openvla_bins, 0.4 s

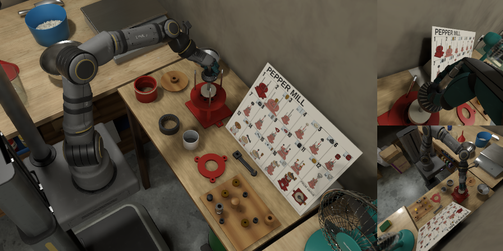R 73 -193 1314, 24 36 90, 83 41 -38, 22, tips 13 23 104, 18 55 105, 3 59 104. Base. Camera 1183, 0 -58 -81

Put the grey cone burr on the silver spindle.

129 150 161 128 129 129 20 128 128 128 128 128 128 128 128 128 128 128 128
